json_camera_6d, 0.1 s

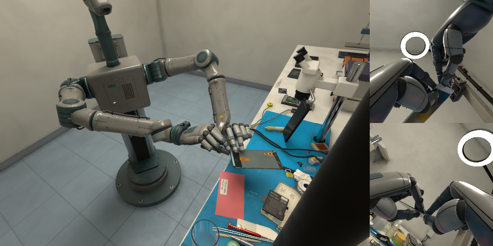R 119 78 534, 77 63 -11, 37 -58 -72, 0, tips 16 42 122, 17 52 120, 6 34 77, -8 29 64, -17 31 56. L 154 81 540, 8 63 -77, 12 76 64, 0, tips 16 -42 120, 24 -54 121, 5 -52 120, -8 -29 64, -17 -31 56. Camera 582, -7 -77 -63
{"right": {"position": [0.119, 0.078, 0.534], "rotation": [0.516, -0.516, 0.683, 0.373, -0.583, -0.722], "gripper": 0.000, "thumb": [0.016, 0.042, 0.122], "index": [0.017, 0.052, 0.120], "middle": [0.006, 0.034, 0.077], "ring": [-0.008, 0.029, 0.064], "little": [-0.017, 0.031, 0.056]}, "left": {"position": [0.154, 0.081, 0.540], "rotation": [-0.989, 0.144, 0.016, 0.121, 0.761, 0.637], "gripper": 0.000, "thumb": [0.016, -0.042, 0.120], "index": [0.024, -0.054, 0.121], "middle": [0.005, -0.052, 0.120], "ring": [-0.008, -0.029, 0.064], "little": [-0.017, -0.031, 0.056]}}

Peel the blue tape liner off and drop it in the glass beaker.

{"right": {"position": [0.120, 0.075, 0.534], "rotation": [0.515, -0.502, 0.695, 0.403, -0.574, -0.713], "gripper": 0.000, "thumb": [0.018, 0.064, 0.111], "index": [0.020, 0.035, 0.113], "middle": [0.007, 0.033, 0.073], "ring": [-0.008, 0.029, 0.063], "little": [-0.016, 0.031, 0.057]}, "left": {"position": [0.153, 0.081, 0.540], "rotation": [-0.989, 0.147, 0.019, 0.125, 0.759, 0.639], "gripper": 0.000, "thumb": [0.020, -0.072, 0.102], "index": [0.018, -0.033, 0.111], "middle": [0.005, -0.040, 0.112], "ring": [-0.008, -0.029, 0.062], "little": [-0.016, -0.030, 0.057]}}
